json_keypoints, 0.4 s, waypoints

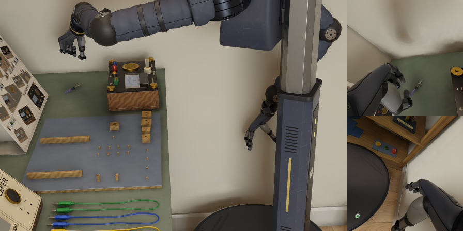R 70 -264 533, -33 -3 -94, 94 7 -33, 96, tips 15 -12 123, 21 106 124, 4 106 125, -13 107 122, -28 104 102. L 670 82 946, 1 -1 -100, -91 42 -1, 10, tips 17 -29 107, 18 -65 108, 6 -43 74, -10 -40 66, -22 -39 60. Base. Camera -473 1709 1658, 38 -81 -44, -91 -41 -4
{"right": {"points": [110.1, -261.0, 645.9, 15.7, -268.6, 552.1, 124.7, -259.9, 513.4], "thumb": [15.0, -12.1, 123.1], "index": [21.1, 105.7, 124.2], "middle": [4.0, 106.3, 125.3], "ring": [-12.5, 106.7, 121.6], "little": [-28.1, 104.4, 102.2]}, "left": {"points": [668.9, 83.5, 1065.8, 656.0, 88.8, 945.7, 683.1, 76.2, 945.9], "thumb": [17.5, -29.2, 106.5], "index": [17.6, -64.7, 107.9], "middle": [6.1, -43.4, 74.3], "ring": [-10.0, -40.4, 66.1], "little": [-21.6, -39.3, 59.8]}, "base": [0.0, 0.0, 0.000]}

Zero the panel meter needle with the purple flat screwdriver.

{"right": {"points": [110.1, -261.0, 645.9, 15.6, -268.6, 552.2, 124.6, -259.9, 513.4], "thumb": [14.9, -12.0, 123.1], "index": [21.1, 105.6, 124.3], "ring": [-12.6, 106.7, 121.6]}, "left": {"points": [690.9, 98.3, 1048.2, 676.5, 100.5, 928.1, 705.9, 96.3, 928.2], "thumb": [17.0, -29.2, 106.4], "index": [17.1, -64.6, 108.2], "middle": [6.1, -43.2, 74.2], "ring": [-10.0, -40.4, 65.5], "little": [-21.3, -39.2, 59.1]}}
